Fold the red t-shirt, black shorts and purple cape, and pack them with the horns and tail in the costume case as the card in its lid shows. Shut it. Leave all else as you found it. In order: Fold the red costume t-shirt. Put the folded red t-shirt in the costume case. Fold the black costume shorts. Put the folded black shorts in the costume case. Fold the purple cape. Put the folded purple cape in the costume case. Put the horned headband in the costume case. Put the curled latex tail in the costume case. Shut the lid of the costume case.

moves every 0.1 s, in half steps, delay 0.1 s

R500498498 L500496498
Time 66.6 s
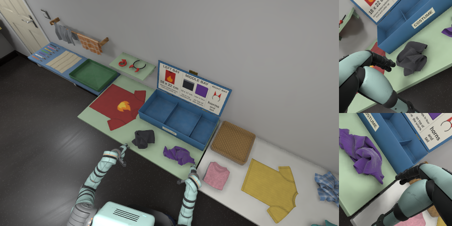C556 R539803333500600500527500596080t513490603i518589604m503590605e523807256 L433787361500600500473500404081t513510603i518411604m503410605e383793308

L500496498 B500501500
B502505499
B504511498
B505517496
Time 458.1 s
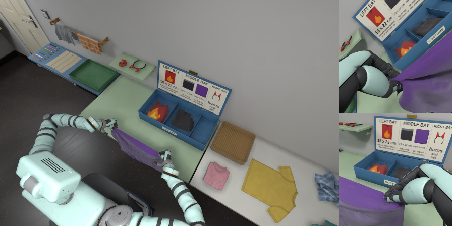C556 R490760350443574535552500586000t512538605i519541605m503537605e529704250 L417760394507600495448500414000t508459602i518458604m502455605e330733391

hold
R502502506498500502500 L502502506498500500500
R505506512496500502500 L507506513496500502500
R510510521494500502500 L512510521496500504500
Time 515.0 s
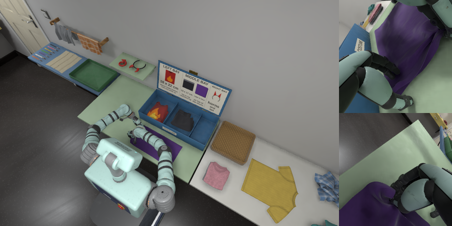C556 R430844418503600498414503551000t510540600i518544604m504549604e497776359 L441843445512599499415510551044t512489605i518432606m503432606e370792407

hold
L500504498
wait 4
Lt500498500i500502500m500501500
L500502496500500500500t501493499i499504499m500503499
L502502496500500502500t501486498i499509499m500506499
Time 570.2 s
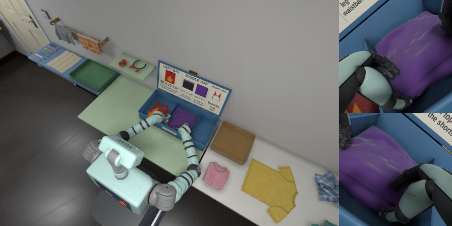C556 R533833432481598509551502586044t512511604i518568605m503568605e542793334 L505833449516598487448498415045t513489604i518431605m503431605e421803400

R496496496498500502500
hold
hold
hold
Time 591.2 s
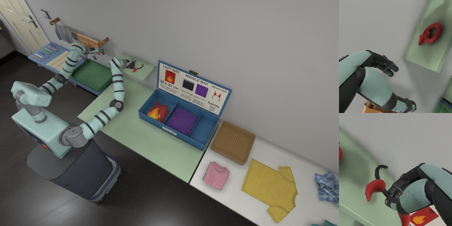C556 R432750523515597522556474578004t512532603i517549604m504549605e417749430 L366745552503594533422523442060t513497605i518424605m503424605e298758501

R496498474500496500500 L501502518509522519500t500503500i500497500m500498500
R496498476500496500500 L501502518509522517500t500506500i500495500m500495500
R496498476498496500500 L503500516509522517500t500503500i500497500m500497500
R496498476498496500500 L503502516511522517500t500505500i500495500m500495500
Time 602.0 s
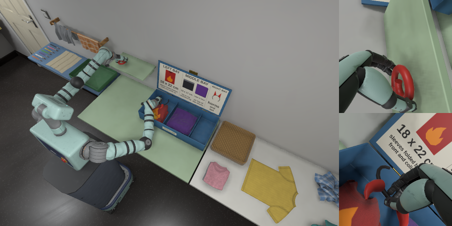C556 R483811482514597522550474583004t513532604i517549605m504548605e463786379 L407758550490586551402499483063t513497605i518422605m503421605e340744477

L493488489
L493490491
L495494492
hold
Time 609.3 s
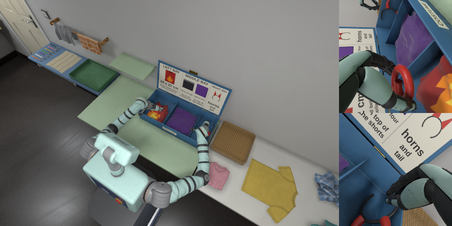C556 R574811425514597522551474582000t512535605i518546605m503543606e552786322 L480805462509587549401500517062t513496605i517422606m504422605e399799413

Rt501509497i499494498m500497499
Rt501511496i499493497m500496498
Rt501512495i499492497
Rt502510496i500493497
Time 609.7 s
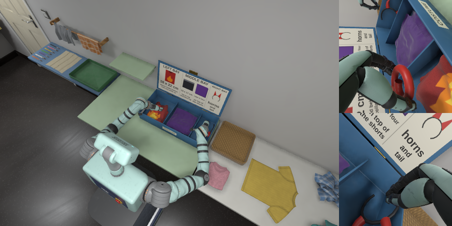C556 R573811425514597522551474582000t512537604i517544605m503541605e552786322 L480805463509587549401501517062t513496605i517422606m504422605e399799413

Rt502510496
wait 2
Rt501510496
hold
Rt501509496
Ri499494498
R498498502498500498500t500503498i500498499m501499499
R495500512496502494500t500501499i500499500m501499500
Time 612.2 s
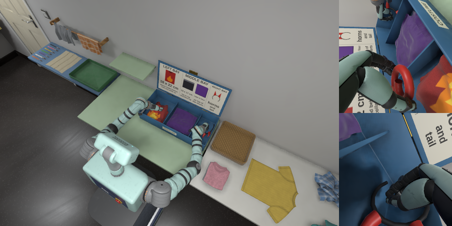C556 R581834432537593505550476583000t512536604i518544605m504541605e542787337 L480805463509587549401501517062t513496605i517422606m504422605e399799413

R498498498
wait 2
Ri499497499
hold
R500496496
hold
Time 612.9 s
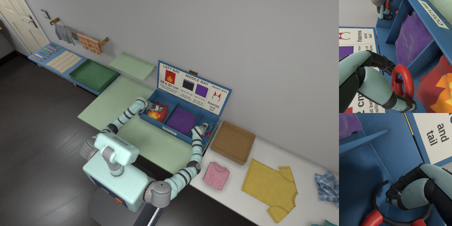C556 R581835432537593505550476583000t512536604i518544605m504541605e541787338 L480805463509587549401501517062t513496605i517422606m504422605e399799413

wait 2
R498498496
R500500496
R500504496
R500506496
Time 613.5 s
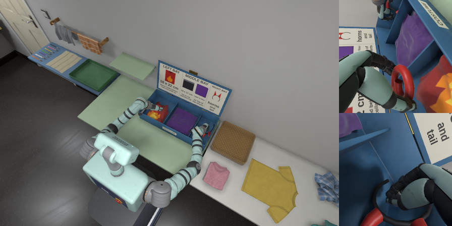C556 R582835432537593505550476583000t512536604i518544605m504541605e541788337 L480805463509587549401501517062t513496605i517422606m504422605e399799413

R500506496
R500506496
R502506494
R502506494
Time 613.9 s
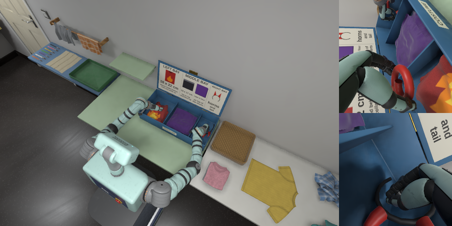C556 R582837431537593505550476583000t512536604i518544605m504541605e541788337 L480805463509587549401501517062t513496605i517422606m504422605e399799413

R500506496
R500506496498500500500i500498499
R500506496t500503499
R498496498500500500500
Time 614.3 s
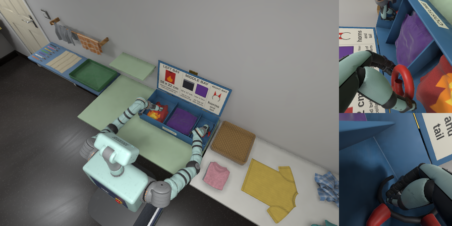C556 R583839431537593505550476583000t512537604i518544605m504542605e540788338 L480805462509587549401501517062t513496605i517422606m504422605e399799413

hold
hold
hold
hold
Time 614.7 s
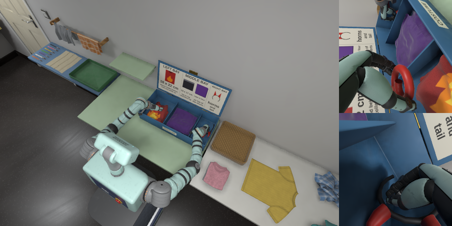C556 R583839431537593504550476583000t512537604i518544605m504542606e540788338 L480805463509587549401501517062t513496605i517422606m504422605e399799413

hold
hold
R496500498
R496502500
R494504500
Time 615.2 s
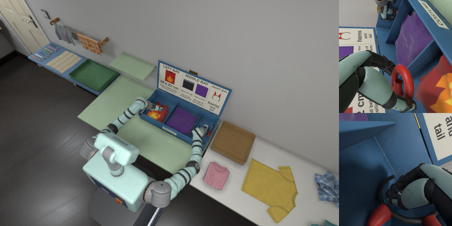C556 R583839431537593505550476583000t512537604i518544605m504542606e540788338 L480805463509587549401501517062t513496605i517422606m504422605e399799413

R492502501
R490500501502500500500
R490498501
R490496503502500502500
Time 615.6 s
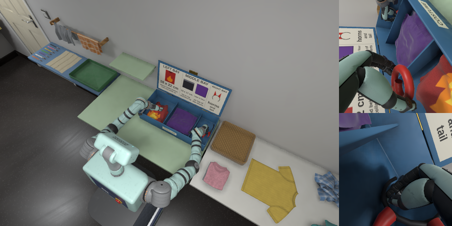C556 R581840432537593505550476583000t512537604i518544605m504542606e539789339 L480805463509587549401501517062t513496605i517422606m504422605e399799413

R488496503t501507497i500495498m500497498
R488496503502500502500t501505498i500495499m500498499
R488496503
R490496503502498502500t501505499i499496499
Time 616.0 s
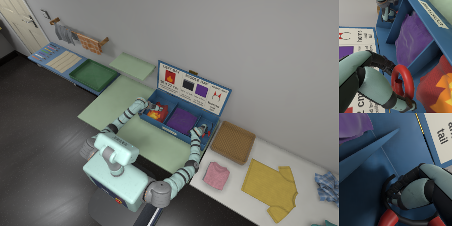C556 R579841433535593506551476583000t512538603i519544605m503541605e538789339 L480805463509587549401501517062t513496605i517422606m504422605e399799413

R490496503502498502500
R490496503502500502500t501506499
R490496503502500504500i499496498
R490496503
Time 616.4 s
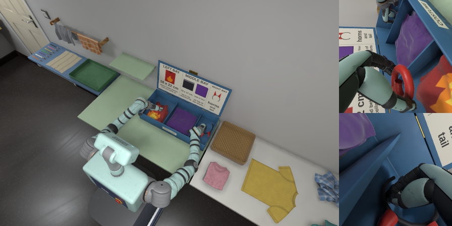C556 R577841435533594507550476583000t512537604i518544606m503542605e538789340 L480805463509587549401501517062t513496605i517422606m504422605e399799413

R488496503502498502500t501505498
R488496503504498504500t501506498
R490496501t501507497i499494498
R490496501502500502500t501507498
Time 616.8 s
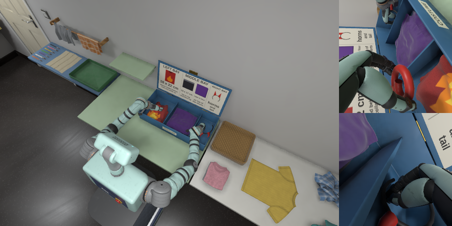C556 R574840436531595509550476583000t512538604i518544605m503542605e537789341 L480805463509587549401501517062t513496605i517422606m504422605e399799413

R490496503502500504500t502508497m500497498
R488494503504498504500t502509497i500493497
R488494503504498504500t502506498i500495498m500498499
R492496501t502508497i499494498m501497499 Lt499489500i500509500m499502499
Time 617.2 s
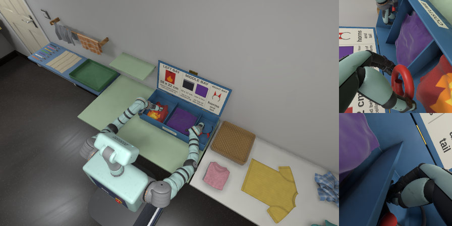C556 R572840437528595511550476583000t512538604i518544605m503541605e537789341 L480805463509587549401501517062t513496605i517422606m504422605e399799413

R492496501502500502500t502509497i499493498
R494496500502500502500i499493497
Rt501508497i499493497m500497498
R498496498t501507497
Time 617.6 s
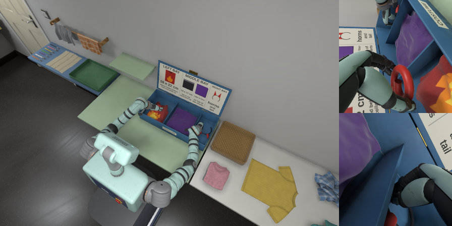C556 R571840438526596512551476583000t512538604i518544606m504542606e536789341 L480805463509587549401501517061t512496605i518422605m503422605e399799413

Ri499494498m500498498
Rt501501499i500498499m500500499
Rt501502499m500499500 Lt501489500
Ri500497499
R500494496t501507497i500494498m500497499
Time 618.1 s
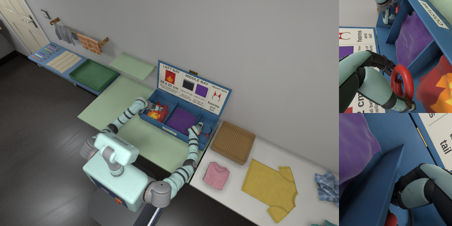C556 R571840438526596512551476583000t512537604i518544605m503542605e536789341 L480805463509587549401501517061t512496605i518422605m503422605e399799413

R502488494500498502500t501506498i500495499m500498499
R507482490t501507498i499494498
R511478489498498502500t501508498m501497499
R511476485496498504500i499493497m501497498
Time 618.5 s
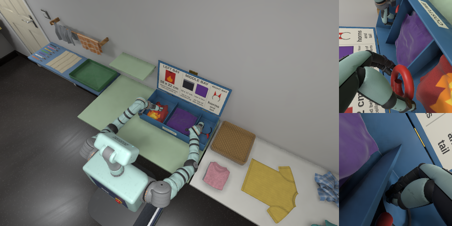C556 R572839438525596512550476583000t512538604i518544606m503541605e538789340 L480805463509587549401501517061t512496605i518422605m503422605e399799413

R509474481496500504500i499494498
R508476477496500506500t502507498i499495498m500498499
R504482474496500506500t502508497i499494498m500497499
R500488472496500506500t501503499i500496499m500499500
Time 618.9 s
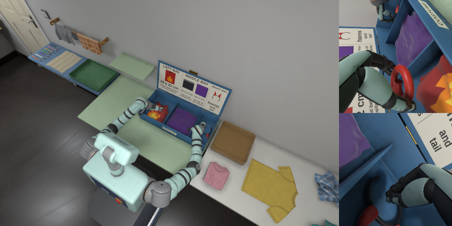C556 R575834434522597509550481584000t512538604i518544606m504542605e542788337 L480805463509587549401501517061t512496605i518422605m503422605e399799413

R500492470496500504500t501501499i500498499
R499498466494500504500t500500499i500498499m500500499
R497500466494500504500t500500499
R494500469494500504500t500502499e511500481
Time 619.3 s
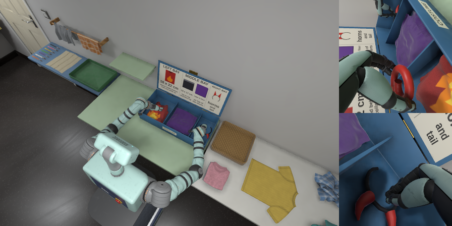C556 R575833427519598505551485585000t512536604i518543606m504542606e545790331 L480805463509587549401501517061t512496605i518422605m503422605e399799413

R496502476496500504500t501504499i500499500m500499500
R497508482496500502500
R495516486496500502500
R495520490t501503499 Lt502489500m501503500
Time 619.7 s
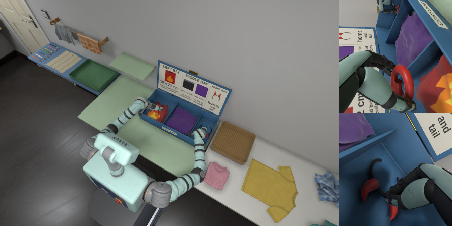C556 R574834422517599502551490585000t512536604i518543606m504542605e547790327 L480805462509587549401501517061t512496605i518422605m503422605e399799413

R498518494t500502499i500499499
R498512496
R498504498
hold
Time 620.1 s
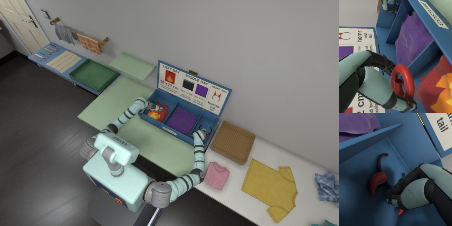C556 R574839421516599501551491586000t512536604i518542605m504542605e546792326 L480805463509587549401501517062t514496605i518422605m504422605e399799413

Rt501504499
hold
Rt500503499
hold
R500496502
R502496506502500500500
R501496508
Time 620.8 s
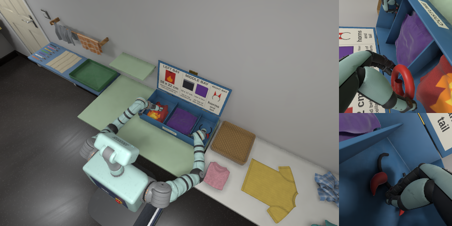C556 R574839421516599501551491585000t511535604i518541605m504541605e546792327 L480805462509587549401501517062t514496605i518422605m504422605e399799413

R501496508504500498500i501501500 Lt499489500i499509501
R501496508
R499498508502500498500
R499498508504500498500t500502498i500502500
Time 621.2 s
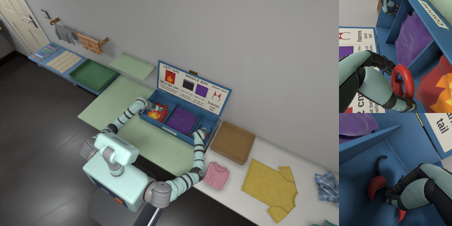C556 R575839424517598503551488585000t511535604i519541605m504541605e545791329 L480805463509587549401501517061t513496605i517422606m504422605e399799413

R501496508504500498500t500502499
R503496508
R503496508502500498500t500504499i500501500m500499499
R501496508504500498500
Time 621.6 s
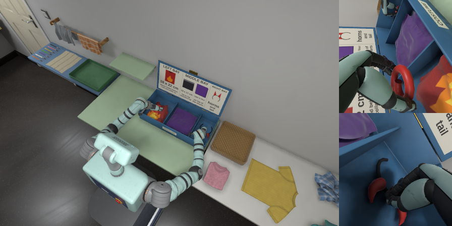C556 R575839426518598505551486585000t511535604i518541605m504541605e544791330 L480805463509587549401501517061t513496605i517422606m504422605e399799413

R501498508504500498500
R501498508
R499496508504500498500
R502496506t500503499
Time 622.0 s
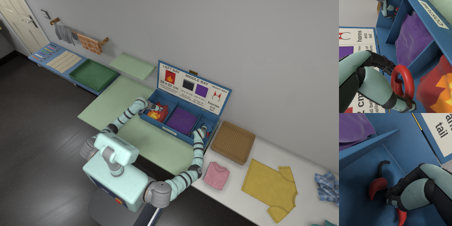C556 R576840429519598507551484585000t511535604i518541605m504541605e543790332 L480805463509587549401501517061t513496605i517422606m504422605e399799413

R502496506504500498500
R501496508
R501496508502500498500
R501496508502500498500i501502500
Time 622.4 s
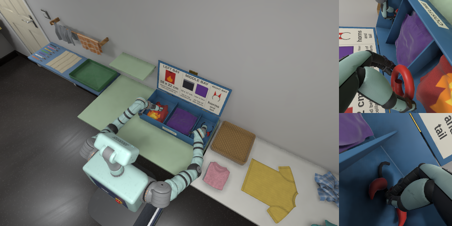C556 R577839431520597510551481584000t511535604i518541605m504541605e542790334 L480805462509587549401501517061t513496605i517422606m504422605e399799413

R502498504
R500498502502500500500
hold
Rt500503498
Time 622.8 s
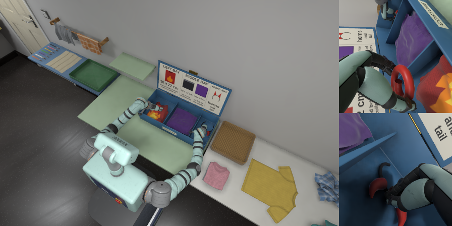C556 R577840432521597511551480584000t511535604i519541605m504541605e542789336 L480805462509587549401501517061t513496605i517422606m504422605e399799413

hold
R498492496
R497484492t500503499
R495474488502502498500
R491460485
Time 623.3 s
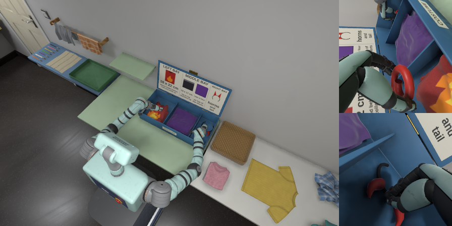C556 R577838431521597511551480584000t511535603i519541605m504541605e542789335 L480805463509587549401501517061t513496605i517422606m504422605e399799413

R489452483
R489450483502498500500
R491450485504498500500
R493450487504500502500e517488487
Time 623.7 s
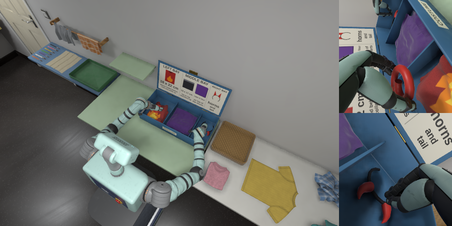C556 R575827428521597514550477583000t511535603i519541605m504541605e547790328 L480805462509587549401501517061t513496605i517422606m504422605e399799413

R493450487504500504500
R491450487504498504500
R493454487504498504500
R497462490504498502500
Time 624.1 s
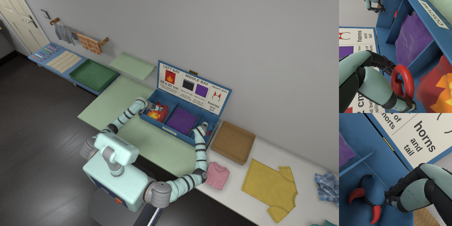C556 R573816426518597516550476583000t511535603i519541605m504541605e550788325 L480805463509587549401501517061t513496605i517422606m504422605e399799413

R496474494504500502500
Lt501489500m501502500
R498494498
hold
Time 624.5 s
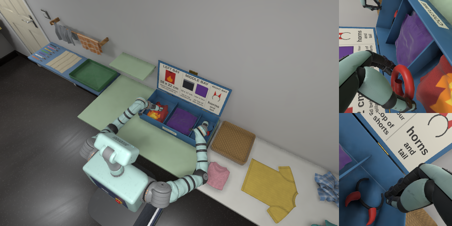C556 R573813425517597518551476583000t511535603i519541605m504541605e551787324 L480805462509587549401501517062t513496605i517422606m504422605e399799413

hold
R496484494502498500500i500501500 L509494491498504500500
R493470487504498500500 L523494484494508502500
R489456481508498501500t500501500i501503501m500501500 L536494477492514503500
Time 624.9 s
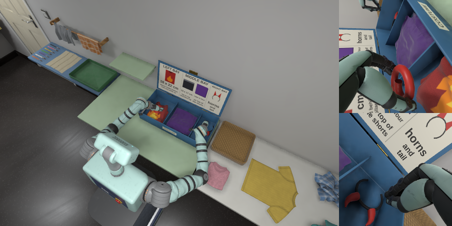C556 R573811424517597519550475583000t511535603i519541605m504541605e551787323 L482805462510588547402501519062t513496605i517422606m504422605e400799413

R488444477510498501500t500497500i501506501m500503500 L544492469490516503500
R486440475510498499500t500492500i500510501m500507500 L549490468490516501500
R482444473508498499500t499495501i501506501m500504501 L546492469492516503500
R482444471508500499500t500493501i500509500m500506501 L542492471492514503500
